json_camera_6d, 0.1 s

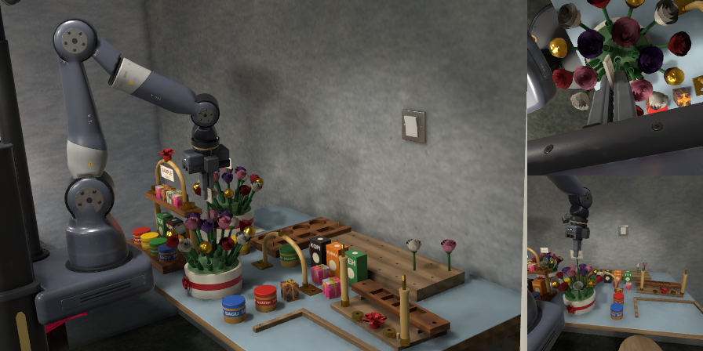R -145 46 1753, -1 92 40, 89 -18 43, 2. Base. Camera 1557, -7 -97 -25
{"arm": {"position": [-0.145, 0.046, 1.753], "rotation": [-0.461, -0.362, 0.810, 0.887, -0.178, 0.426], "gripper": 0.002}, "base": [0.000, 0.000, 0.000]}

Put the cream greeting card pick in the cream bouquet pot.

{"arm": {"position": [-0.144, 0.057, 1.755], "rotation": [-0.462, -0.361, 0.810, 0.887, -0.179, 0.426], "gripper": 0.003}, "base": [0.000, 0.000, 0.000]}
